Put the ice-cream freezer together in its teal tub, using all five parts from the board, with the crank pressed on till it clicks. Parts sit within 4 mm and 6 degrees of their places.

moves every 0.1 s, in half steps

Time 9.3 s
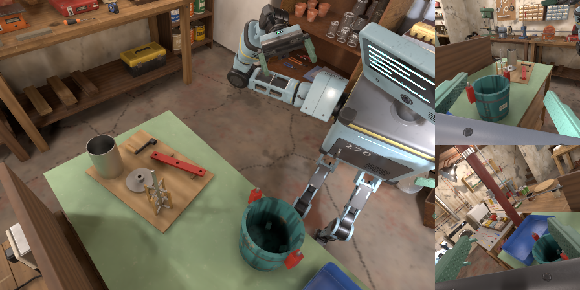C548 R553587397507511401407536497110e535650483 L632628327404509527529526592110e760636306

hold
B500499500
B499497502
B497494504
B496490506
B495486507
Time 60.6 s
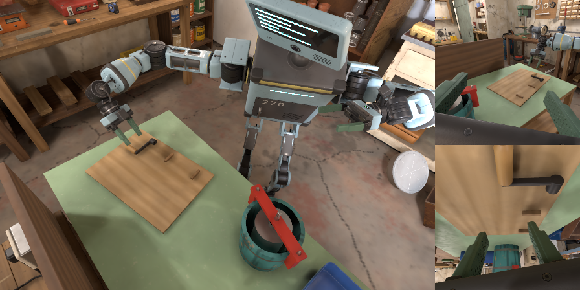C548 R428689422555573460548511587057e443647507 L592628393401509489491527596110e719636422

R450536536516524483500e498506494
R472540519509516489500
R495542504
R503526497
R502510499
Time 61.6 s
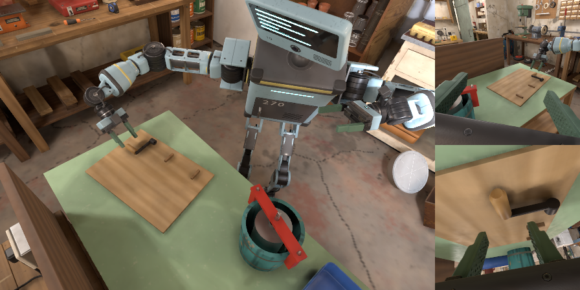C548 R422699426557572459559500581057e443648505 L592628392401509489491526596110e719636422

R508532491
R511544488
R514546490
R512538492
R507526496
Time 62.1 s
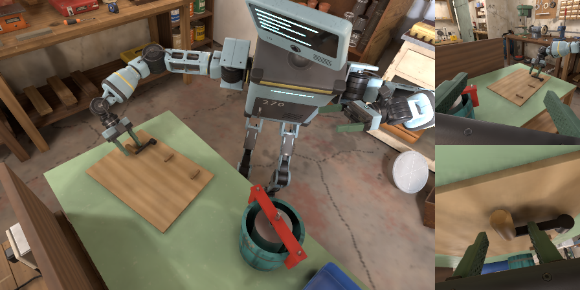C548 R425710424557571459558500581057e443650503 L592628393401509489491526596110e719636422

R503514497
hold
R500500500
R498498501501502502460
R498500501498502501460
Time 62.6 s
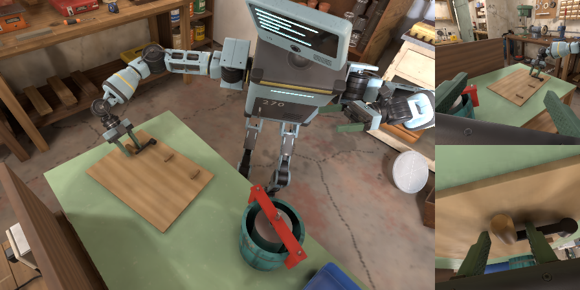C548 R425711424556572459559500581043e443650502 L592628393401509489491526596110e719636422

R500500500498500501460
R500500500500500500464
hold
hold
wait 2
R504476499500498500500
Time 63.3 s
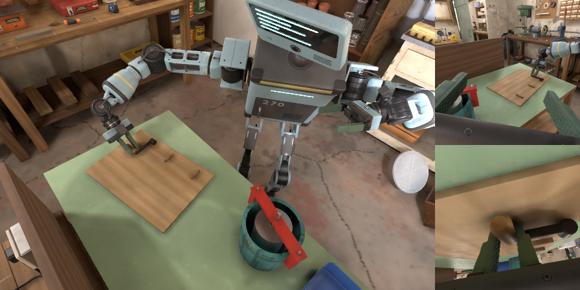C548 R425711424556572459559500581023e443650503 L592628393401509489491526596110e719636422

R509454495499496502500
R529448485492488509500
R548452473488482514500
R561458465484476517500
R568462461483474520500
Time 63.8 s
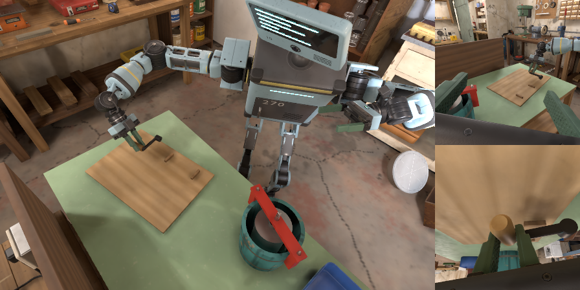C548 R437698417554574460545515588023e443647507 L592628393401509489491526596110e719636422

R570464460481474520500
R570464460481474520500
R568466461481472520500
R570466460481472520500
R570464460483474520500
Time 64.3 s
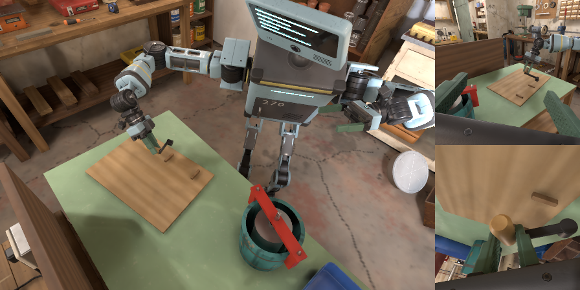C548 R456689406548578460516537591023e443647505 L592628393401509489491526596110e719636422

R570464460483474520500
R568464461481474520500
R570466460481472520500
R569464459483472520500
R567464459483474520500e496504451
